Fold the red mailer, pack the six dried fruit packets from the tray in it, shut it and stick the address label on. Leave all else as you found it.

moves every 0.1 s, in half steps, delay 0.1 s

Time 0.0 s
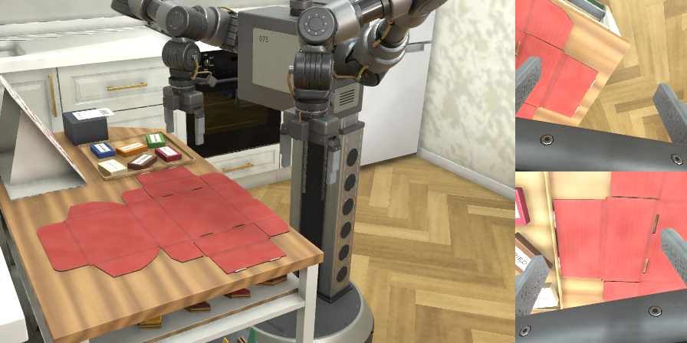C524 R452631607500600500572500430110e415548653 L526618523500600500572500431110e580525548

hold
R500496500 L500494500
R500484500e500484500 L500482500e500484500
R500466500e500466500 L500466500e500466500
R501450502e500452500 L501450502e500452500
R501442502e501446502 L501442502e502446504
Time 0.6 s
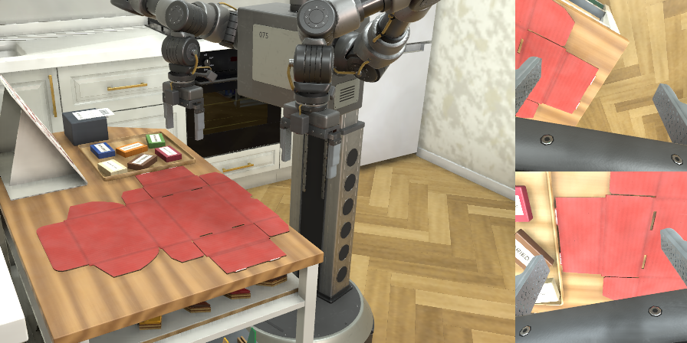C524 R452626607500600500572500430110e415545653 L526614523500600500572500430110e580522548

R501444502e501446502 L501444502e502448504
R500448500e501448502 L500448500e499450503
R500454500e500454500 L500454500e500456500
R500456500e500456500 L499458498e499456498
R500456500e500456500 L500458500e499456498
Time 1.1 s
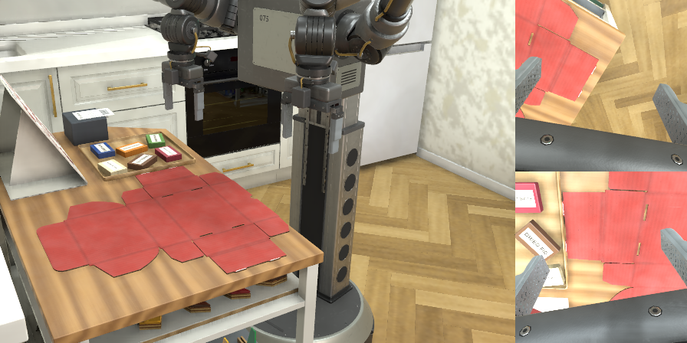C524 R452613607500600500572500430110e415532654 L526601523500600500572500430110e580509548

R500462500e499460498 L501462502e498458496
R500474500e498470496 L501474502e498468494
hold
hold
hold
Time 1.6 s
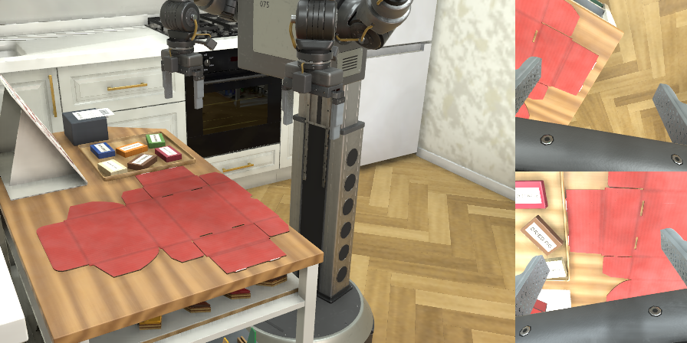C524 R452607607500600500572500430110e415524653 L526595524500600500572500430110e580501547

hold
hold
E499500
E484500
E455500
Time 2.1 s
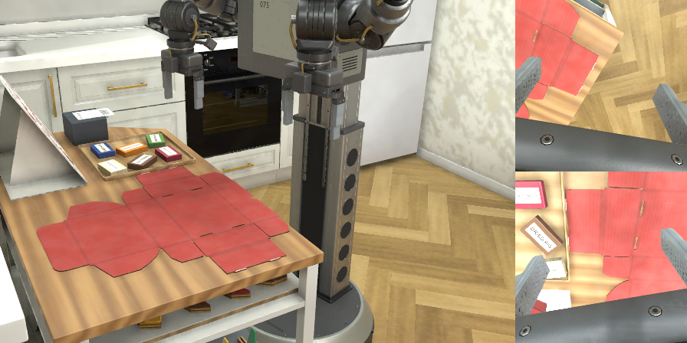C524 R452607607500600500572500430110e415524653 L526595524500600500572500430110e580501547

E421500
E397500
E391500
E404500
E435500
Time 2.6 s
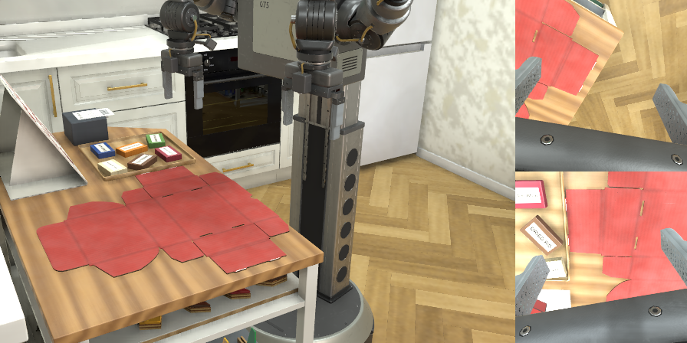C524 R452607607500600500572500430110e415524653 L526595523500600500572500430110e580501548

hold
hold
hold
hold
hold
hold
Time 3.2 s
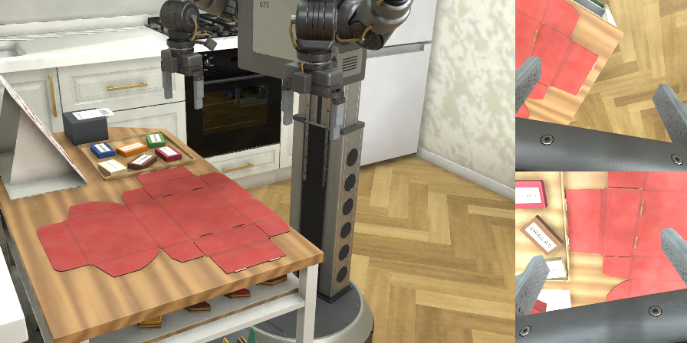C524 R452607607500600500572500430110e415524653 L526595523500600500572500430110e580501548

hold
B500500503
B500500509
B500500516
B500500524
R503500499 B500500531
L503500499 B500500539
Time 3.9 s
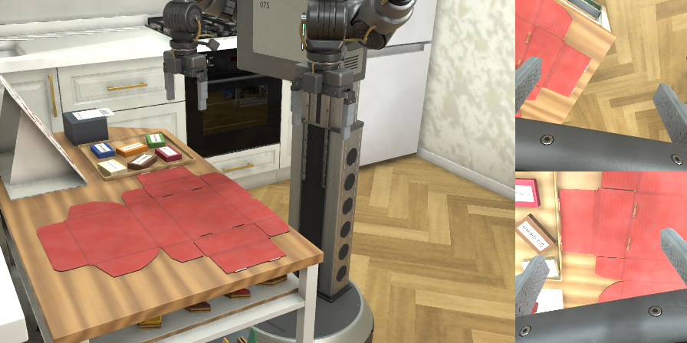C524 R455607603500600500575500434110e416524648 L532594523500600500575500434110e585501549

B500500545
B500500550
B500500556
L501498501 B500500562
R503500500 B500500567
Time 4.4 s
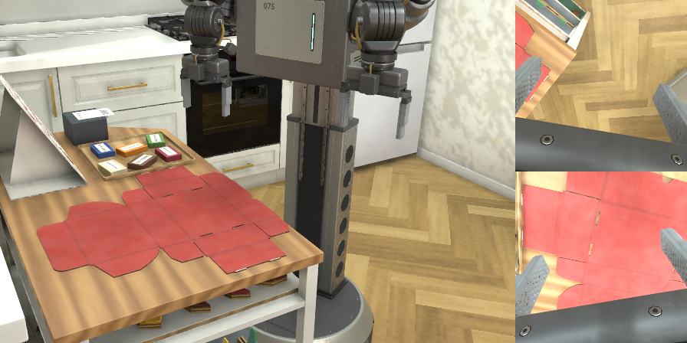C524 R470607590500600500585500448110e424524627 L560595524500600500585500448110e608501560

L504500502 B500500570
B500500575
R500498500 B500500579
B500500580
B500500583
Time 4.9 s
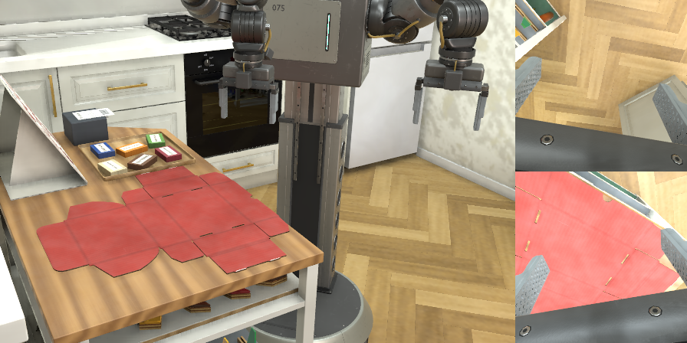C524 R497607575500600500596500472110e443524598 L602595536500600500596500472110e638501583

B500500584
B500500585
B500500586
B500500584
B500500584
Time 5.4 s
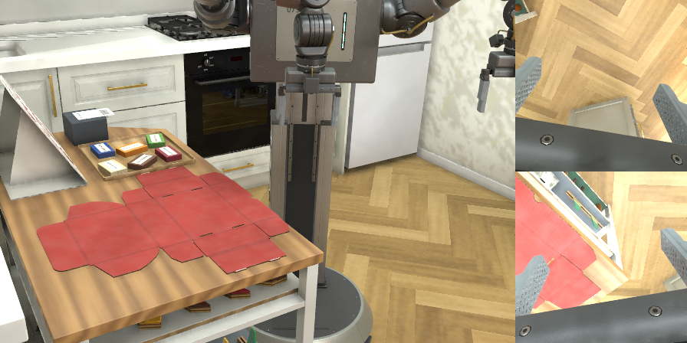C524 R532607567500600500600500504110e473524573 L644595563500600500600500504110e664501619

B500500582
B500500578
B500500576
B500500571
B500500567
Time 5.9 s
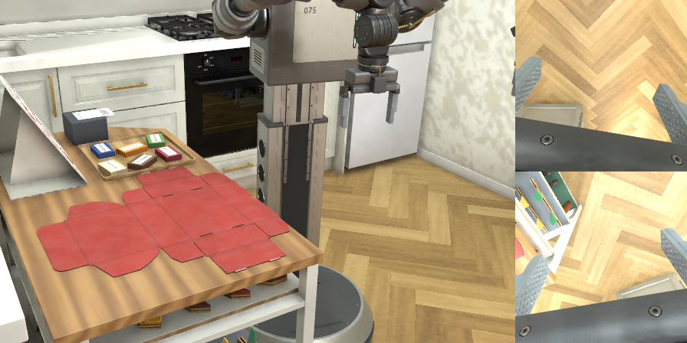C524 R566607570500600500594500533110e508524558 L674595599500600500594500533110e677501659

B500500563
B500500557
R498500500 B500500551
B500500544
L499498497 B500500538
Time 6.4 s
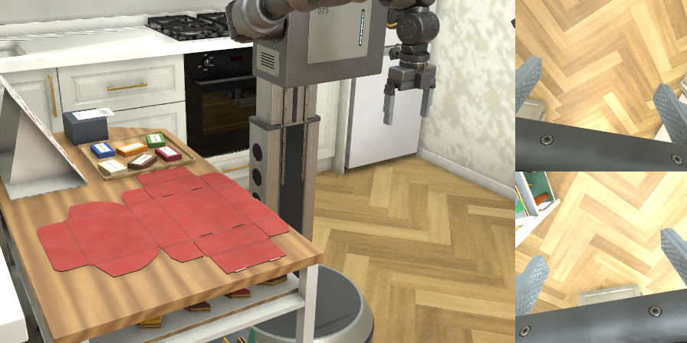C524 R591607580500600500585500553110e537524555 L689595632500600500585500553110e678501690

B500500531
R498500499 L497500497 B500500524
B500500516
R496500498 L497500497 B500500509
L499498497 B502500503
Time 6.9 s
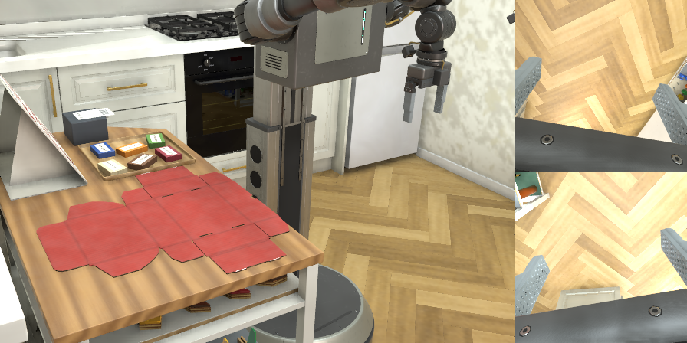C524 R601607586500600500578500562110e550524555 L693595648500600500578500562110e676501705

B510500500
B522500499
B534500499
B545500499
B554500499
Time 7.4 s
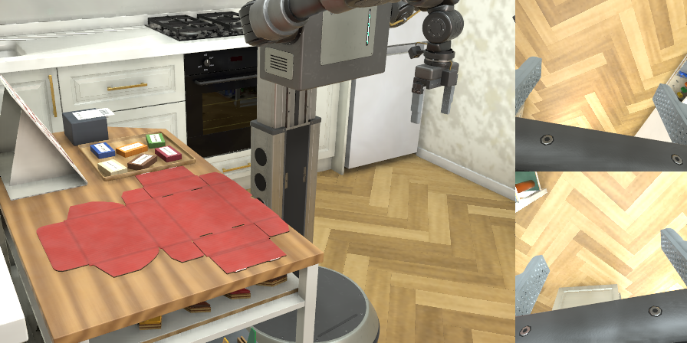C524 R606606580500600500578500563110e556524548 L698594643500600500578500563110e681501699

B560500500
B564500500
B565500499
B564500499
B562500500
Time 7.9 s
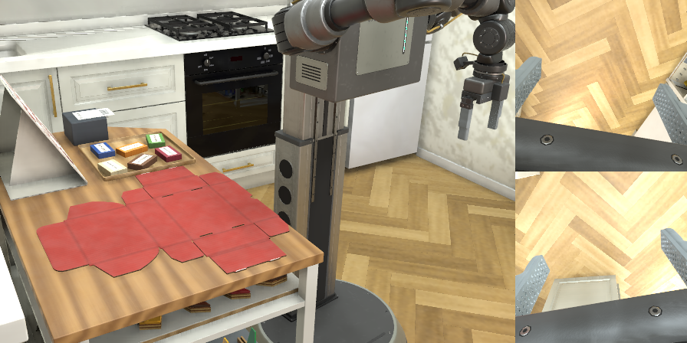C524 R626607554500600500578500563110e576524523 L719594617500600500578500563110e702501674

B554500500
B546500499
B536500500
B525500500
B512500500
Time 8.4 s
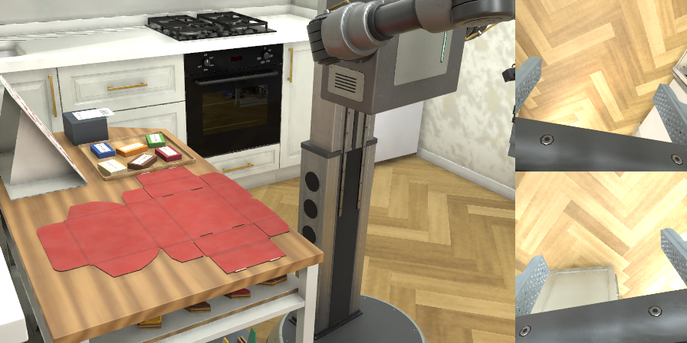C524 R644607532500600500578500562110e593524502 L736595595500600500578500562110e719501652

B503500498
B500500493
B500500486
B499500479
R501502494 L501502494 B499500473
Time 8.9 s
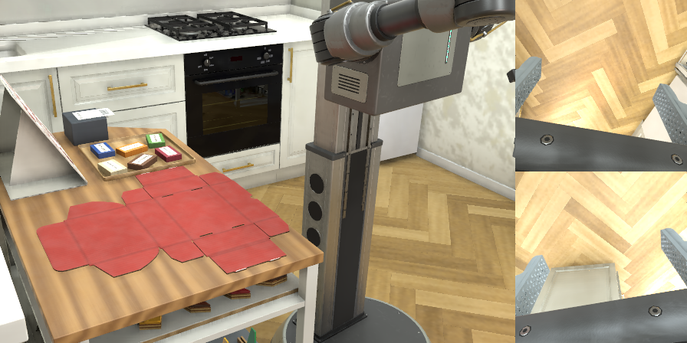C524 R643606530500600500579500561110e592524499 L737594591500600500579500561110e721501647

L500500496 B500500466
B500500461
L496498499 B500500455
B500500449
R498500499 B500500443
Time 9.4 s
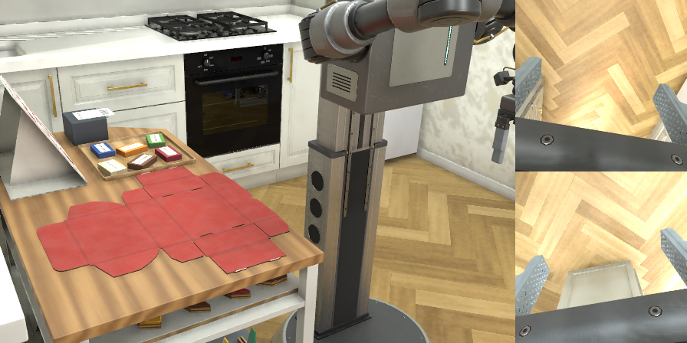C524 R630607522500600500587500550110e576524499 L731594570500600500587500550110e723501629

B500500439
R496500499 B500500435
L498498500 B500500430
B500500426
B500500423
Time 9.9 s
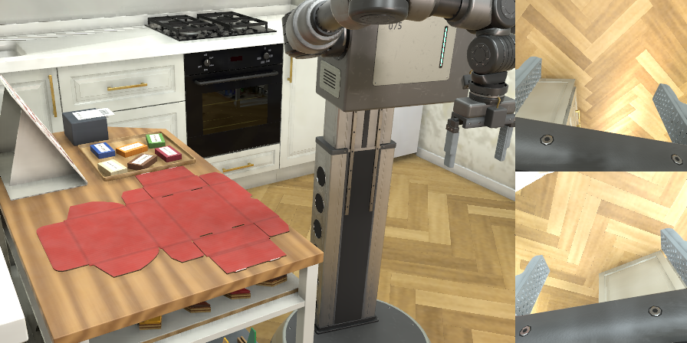C524 R605607514500600500596500529110e546524504 L714594537500600500596500529110e719501596

B500500421
B500500418
L500500500 B500500416
R498500500 B500500415
B500500414
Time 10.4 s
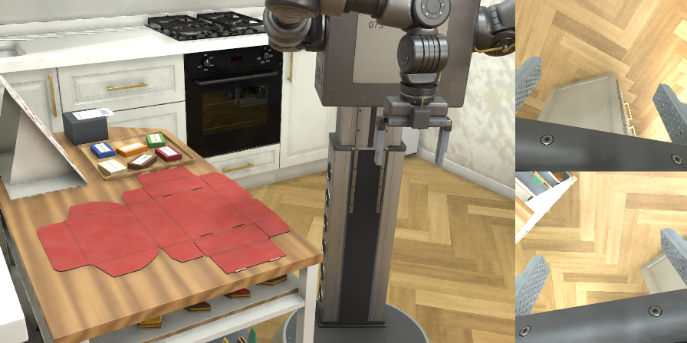C524 R570607512500600500600500499110e512524521 L682594502500600500600500499110e704501557

B500500415
B500500415
B500500415
B500500416
B500500417
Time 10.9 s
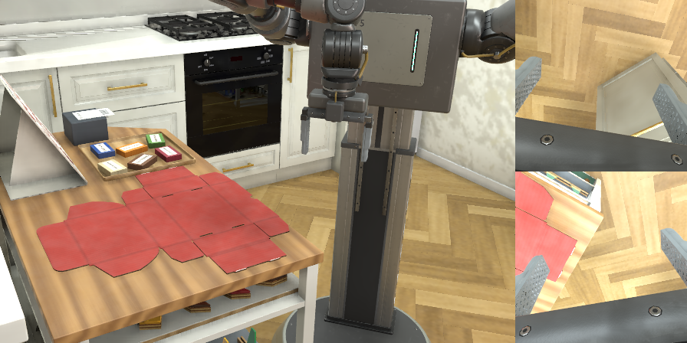C524 R535607522500600500595500467110e482524548 L637595477500600500595500467110e676501522

B500500420
B500500423
B500500427
B500500431
B500500434
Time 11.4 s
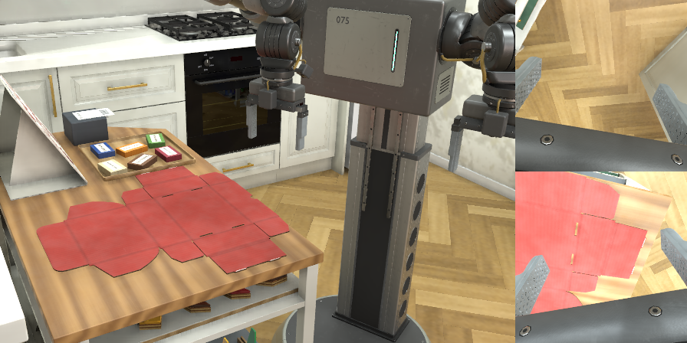C524 R507607540500600500581500441110e464524581 L592594468500600500581500441110e642501499

B500500439
L502500501 B500500443
B500500449
R503498499 B500500455
B500500461
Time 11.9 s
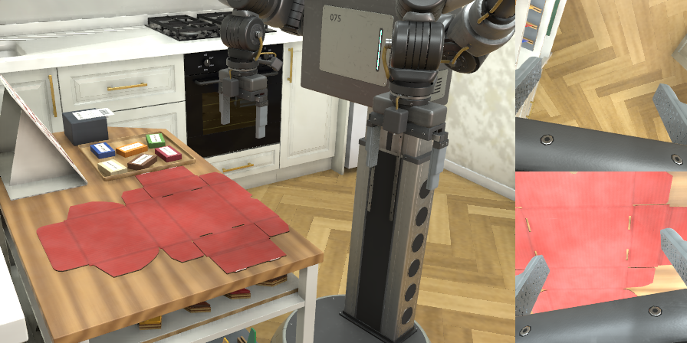C524 R490607560500600500566500425110e457524609 L556595470500600500566500425110e612501489

B500500467
L503500499 B500500472
B500500479
B500500486
R501500498 L504498500 B500500493
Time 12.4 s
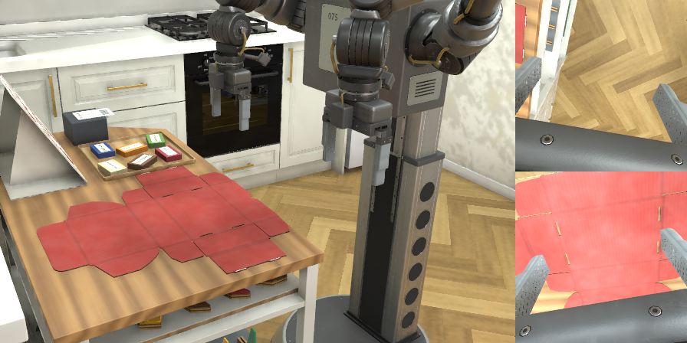C524 R483607571500600500556500417110e456524624 L538595474500600500556500417110e596501487

hold
R503500499
hold
hold
hold
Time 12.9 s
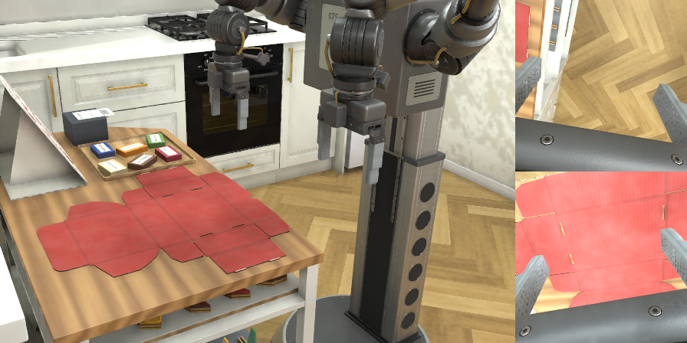C524 R482607572500600500555500417110e456524625 L537594474500600500555500417110e595501487

hold
L506500500
L515502499504500499500
L525504500506498500500
L534508501510498501500
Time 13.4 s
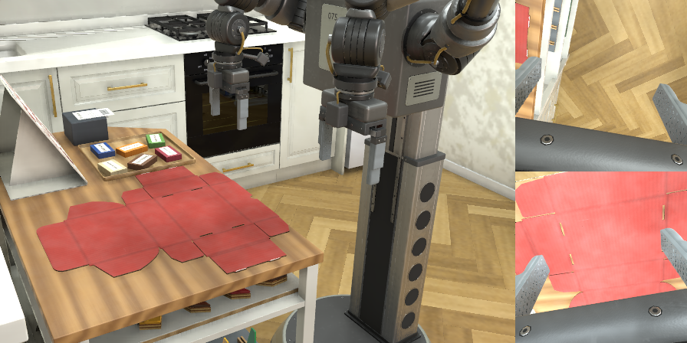C524 R482607572500600500555500417110e456524625 L538594474500600501555501417110e596501486

L544512503513498500500e541506493
L553514506516498502500e547508493
L561516513519498500500e558514491
L567520521523498502500e568522488
L570526529528498504500e574528488
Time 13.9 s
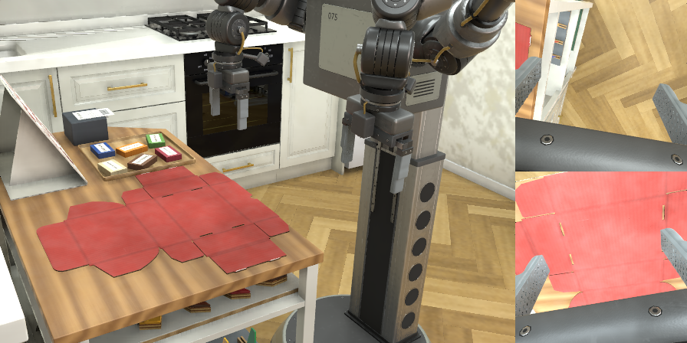C524 R482607572500600500555500417110e456524625 L549597475499599512557511419110e607504484

L570528535532498507500e581536488
L571530540533500509500e589546489
L564530542533498516500e592554492
L554530534529496519500e591558496
L541528523522492521500e587562499
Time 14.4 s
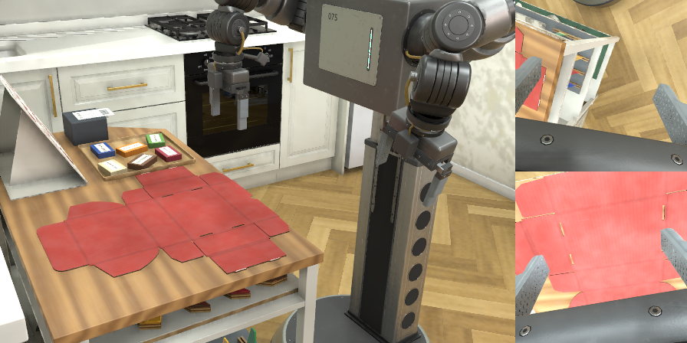C524 R482607572500600500555500417110e456524625 L566604484491592537556535425110e627514481

L526526511516492521500e578566500
L513528507514490522500e570572501
L504532508513492524500
L493536514514494526500
L482540521514498526500e539594497
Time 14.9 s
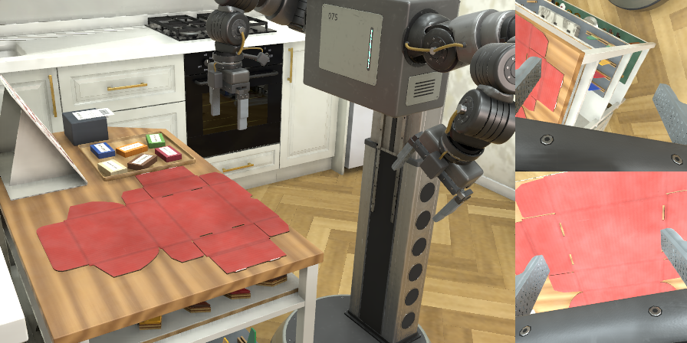C524 R482607572500600500555500417110e456524625 L572611487471582549552557436110e647531481

L468540531516500527500e525602494
L454540539516504527500e510606491
L443536548516510527500e493604485
L432534554513514528500e476602483
L423526562513518528500e459596483
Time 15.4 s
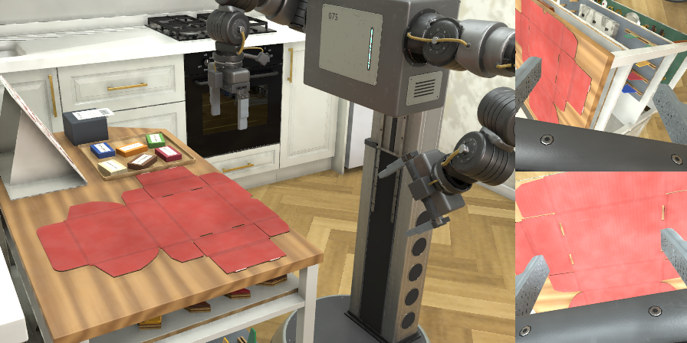C524 R482607572500600500555500417110e456524625 L564621495455566560535575444110e651556480

L412518569512522527500e438590478
L409512576510524525500e425578478
L407506582506528525500e412568478
L411498583502532524500e402550478
L420496582494536523500e394532477
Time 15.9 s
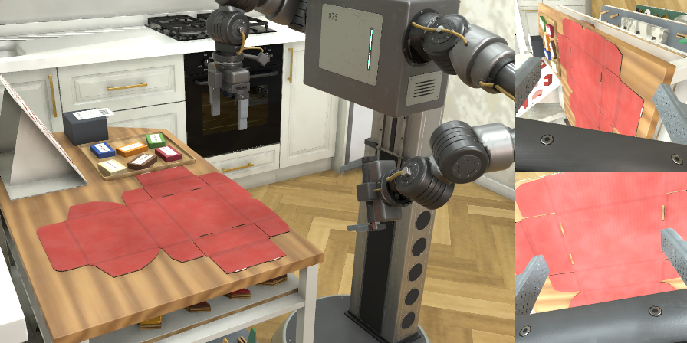C524 R482607572500600500555500417110e456524625 L543626513455549575506585448110e636577475

L431496575485540524500e391510478
L442500567476542526500e392492481
L453502554470544525500e393480485
L462504546463544525500e396468489
L468504535462544523500e399454492
